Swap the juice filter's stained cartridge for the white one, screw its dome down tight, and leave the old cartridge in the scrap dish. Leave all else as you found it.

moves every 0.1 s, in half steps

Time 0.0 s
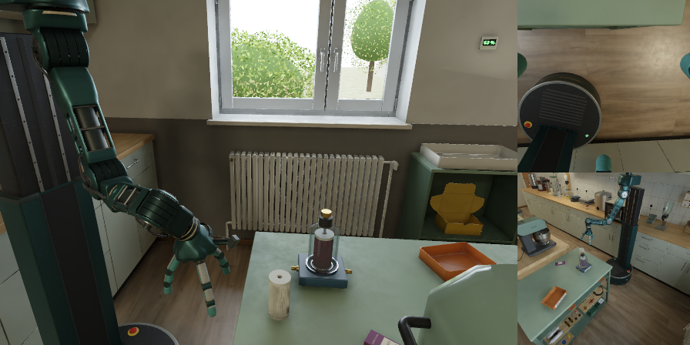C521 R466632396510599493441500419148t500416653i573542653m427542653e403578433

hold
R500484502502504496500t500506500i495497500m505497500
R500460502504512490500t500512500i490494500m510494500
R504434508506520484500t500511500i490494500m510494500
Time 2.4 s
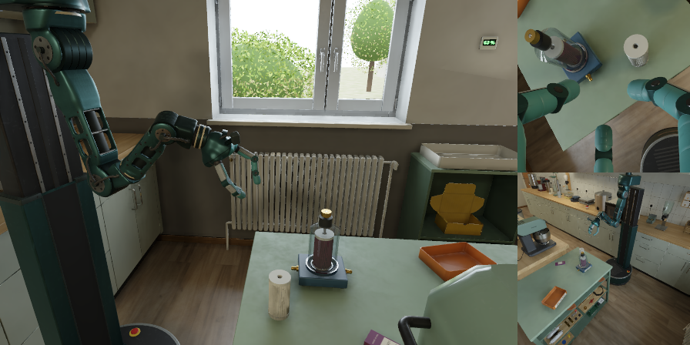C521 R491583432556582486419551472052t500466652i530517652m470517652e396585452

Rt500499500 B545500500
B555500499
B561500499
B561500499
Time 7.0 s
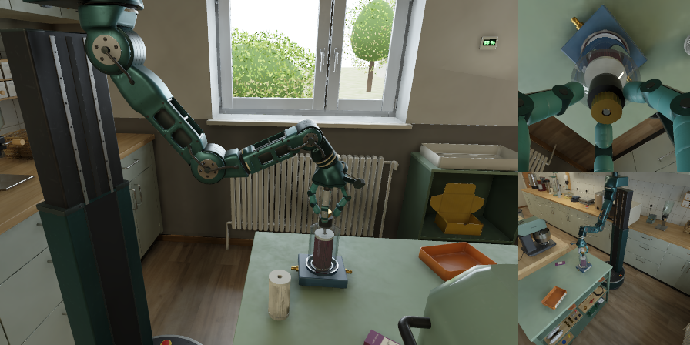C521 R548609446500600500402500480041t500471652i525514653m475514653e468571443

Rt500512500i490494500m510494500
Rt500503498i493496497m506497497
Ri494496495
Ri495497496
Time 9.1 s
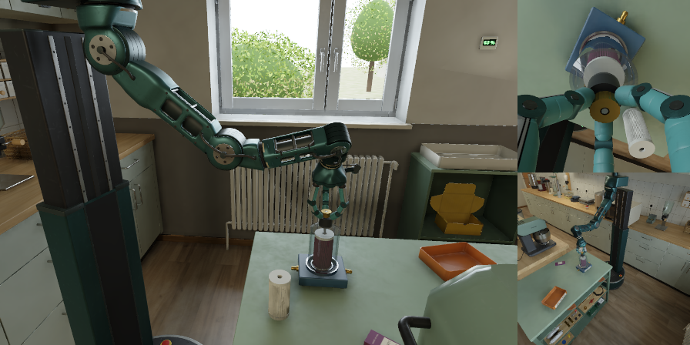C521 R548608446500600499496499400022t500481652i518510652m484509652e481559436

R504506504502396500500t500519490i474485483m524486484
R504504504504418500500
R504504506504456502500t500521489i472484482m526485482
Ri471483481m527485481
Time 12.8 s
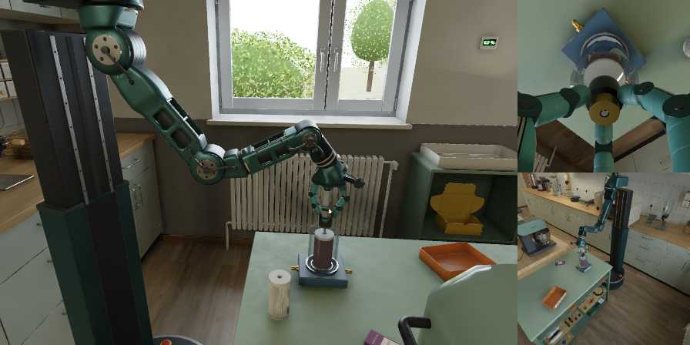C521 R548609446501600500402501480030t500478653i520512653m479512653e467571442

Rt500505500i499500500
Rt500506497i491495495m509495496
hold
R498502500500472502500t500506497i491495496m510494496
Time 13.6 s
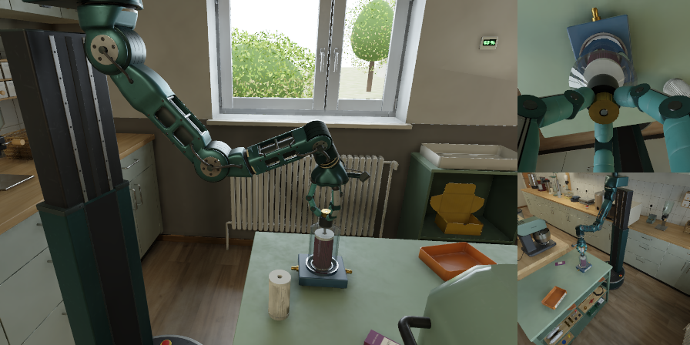C521 R548608446500600499435500424023t500481652i517510652m482510652e473567438

R500504498500372502500t500510495i487492493m512493494
R500504498500372500500t500511495i487492493m513492493
R502504498502372500500t500512495i486491492m514491493
R500504500502400502500i485490492m515491492
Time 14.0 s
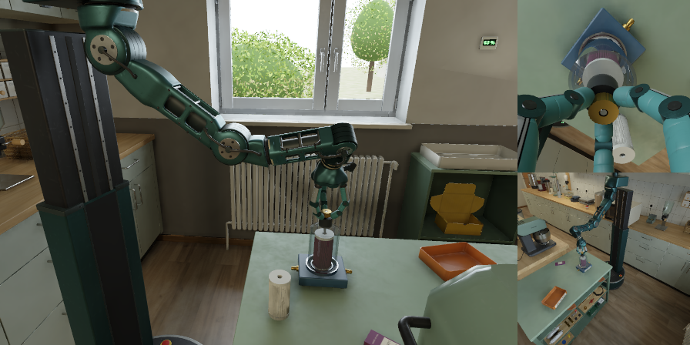C521 R548608446501600500519499402022t500481652i516510652m482510652e486553435

R500502500502448502500t500513494i484490491m516490491
Rt500514494i483489491m517489491
Rt500515493i482488490m518489490
Rt500516493i481488489m519488489
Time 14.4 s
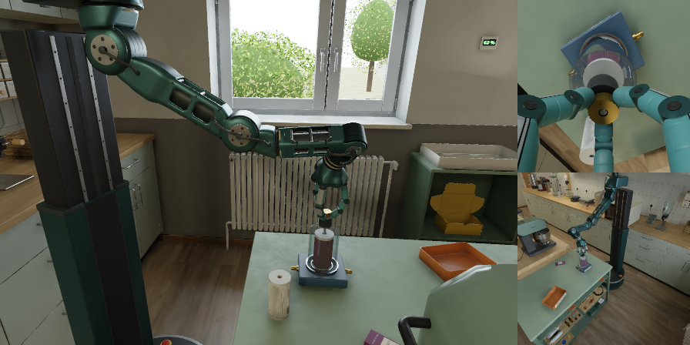C521 R548608446500600501541500409022t500481652i516509652m482510652e490547436

R500500500t500517492i480487488m520487488
Ri480486487m521487487
Rt500518491i479486486m522486486
Rt500519490i478485485m523485485
Rt500512495i486490492m515491492
R500502500500502500500t500502499i497498499m503498499
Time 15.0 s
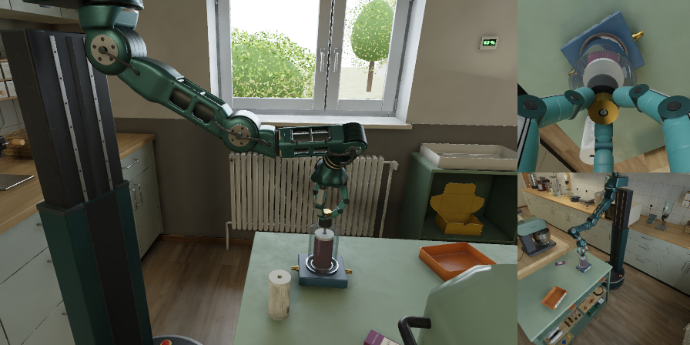C521 R548608446500600500541500409022t500481652i516509652m482510652e489547436

R500504498500504500500t500499500i501500500m499500500
R500504498500510500500t500498500i502501500m498501500
R502502498500528500500t500498500i502501500m498501500
R502502498500568500500t500498500i502501500m498501500
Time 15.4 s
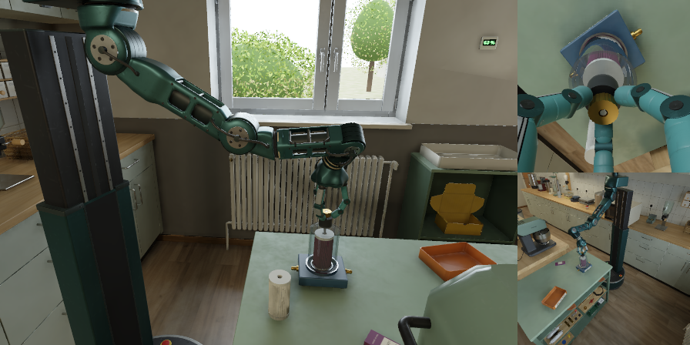C521 R548608446500600500532500405027t500478652i518510652m480511652e488549435

R500502498500604500500t500497500i503501500m497502500
R498502500500620500500m498501500
R498500502500622500500
R498500502500622500500m501500500
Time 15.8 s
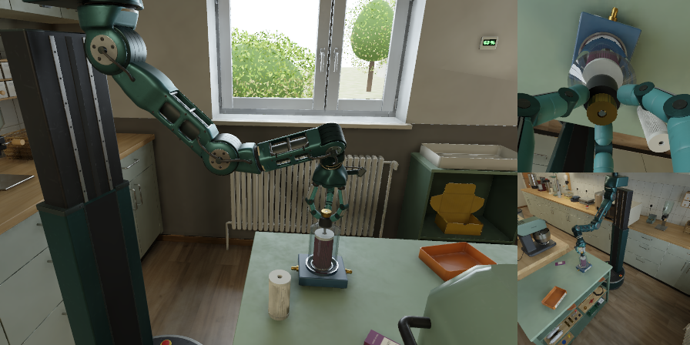C521 R548609445500600500455499411032t500476652i521512652m478513652e476563437

R500502502500620498500
R500502502500620498500i501500500
R500500502500602498500
R500498502500558498500
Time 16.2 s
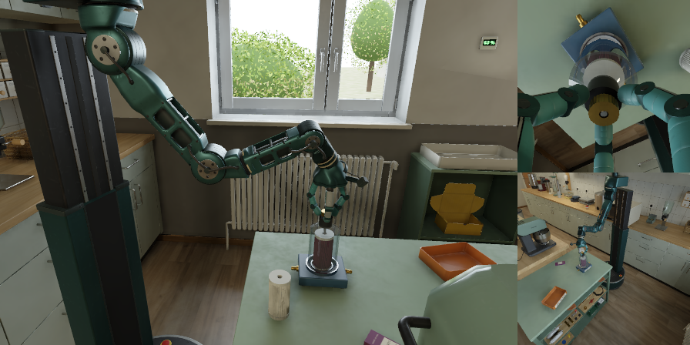C521 R548609446500600500406500465032t500476652i521512652m479512652e468570442

R500500502
Rm499500500
Rt500499500
R500500500500500500500t500504500i496498500m503498500
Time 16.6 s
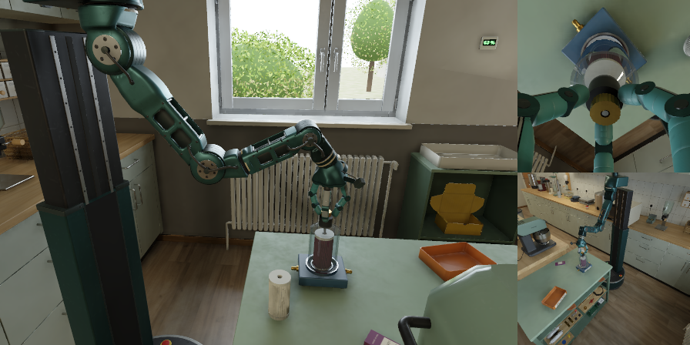C521 R548609446501600500402501480033t500475652i521512652m478512652e468571442

hold
Rt500505500i496498500m504498500
Rt500502499i495497498m505497498
R500502500500482502500t500503498i493496497m507496497
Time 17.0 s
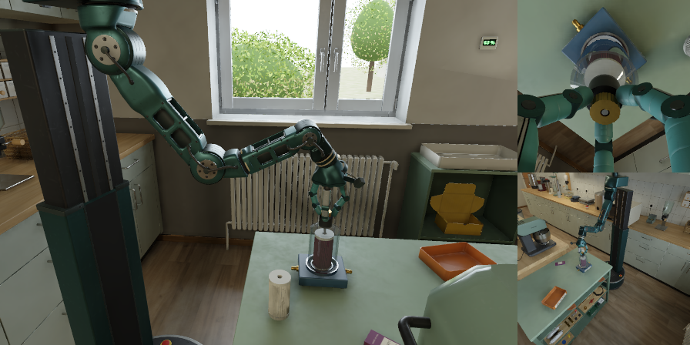C521 R548608446501600500402501480026t500480652i519511653m481511652e468571442

R500502498498436502500t500506497i490494495m509495496
R500502498500396500500t500507498i490494496
R502502500502376500500t500508497m509495496
R502502500502374500500t500508497i489493495m510494496
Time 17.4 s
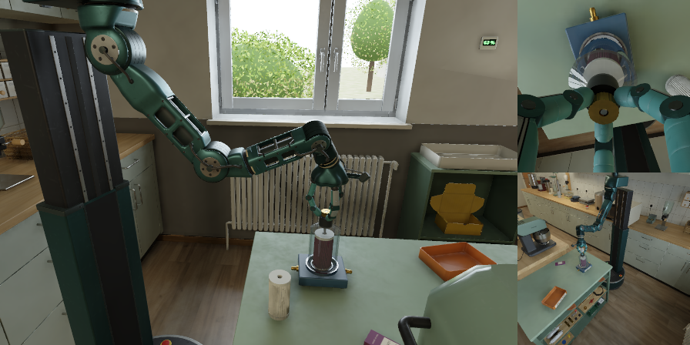C521 R548608446500600499432500427023t500481652i517510652m482510652e472567438

R502502500502372500500t500509496i488493494m511493495
R502502498500372500500t500510496i487492494m513492494
R502504500500374502500i486492493m514492493
R502502500502392502500t500512495i486491493m514491493
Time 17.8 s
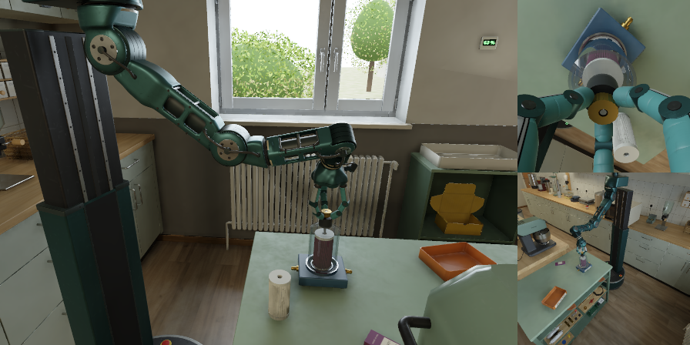C521 R548608446501600499504499400022t500481652i517510652m483510652e485554436

R500502500502438502500i485491492m516490492
R500502500500478502500t500513494i484490491m517490491
Rt500514493i483489490m517489490
Rt500515493i482489489m518488489
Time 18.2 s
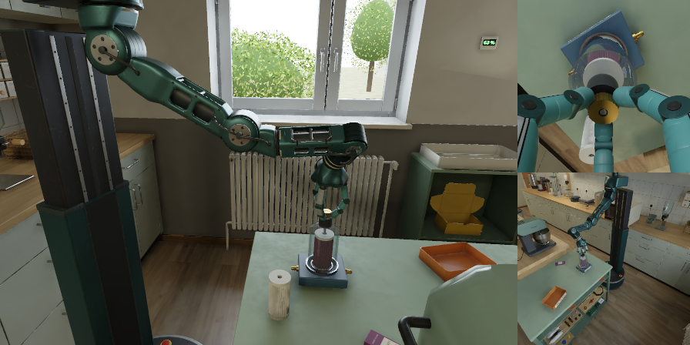C521 R548608446500600500541500409022t500481652i517510652m483510652e490547436

Rt500509496i489493494m512493494
R500502500500502500500t500501499i498499499m502499499
R502502500500506500500t500499500i501500500m499500500
R500502498502510500500t500498500i502501500m498501500
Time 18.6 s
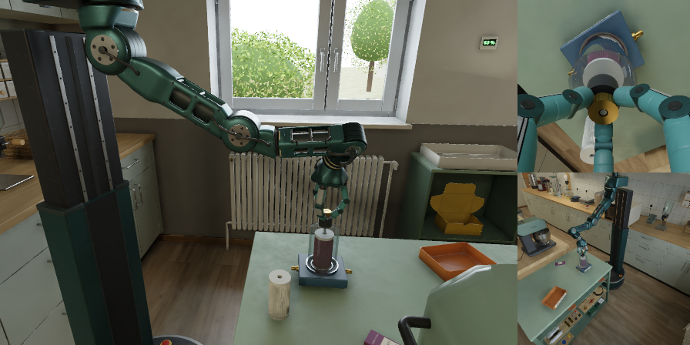C521 R548608446500600500540500408024t500480652i517510652m482510652e489547436

R502502496500528500500t500498500i502501500m498501500
R502502496500568500500t500498500i502501500m498501500
R500502498500604500500t500498500i502501500m498501500
R498500500500620500500
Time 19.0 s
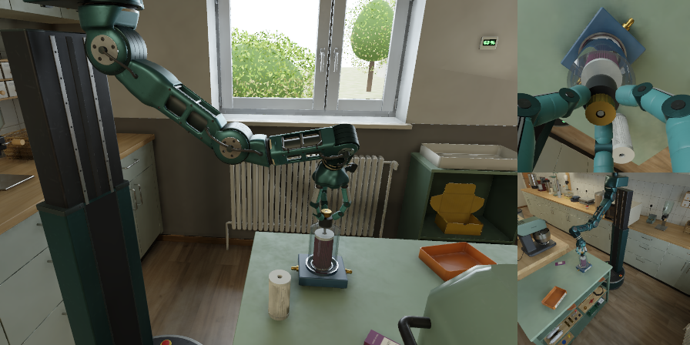C521 R549609445500600500497500400030t500476652i519511652m480512652e482557435

R498500500500622500500
R498500502500622498500
R498502502500620498500
R500500502500620500500
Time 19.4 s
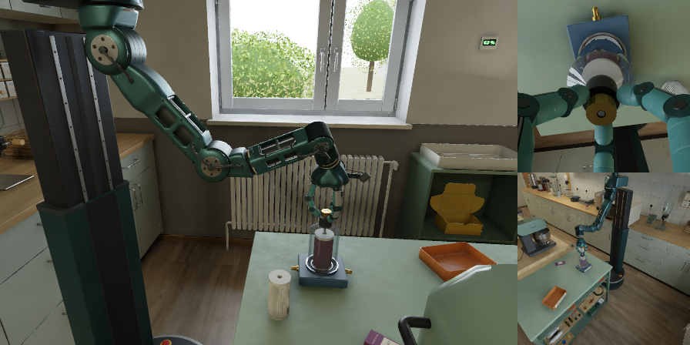C521 R548609445500600500422500437031t500476652i520512652m479512652e471568439

R502500502500604500500i501500500
R502500502500560498500t500501500
Rt500500501i501501500
Rt500499500
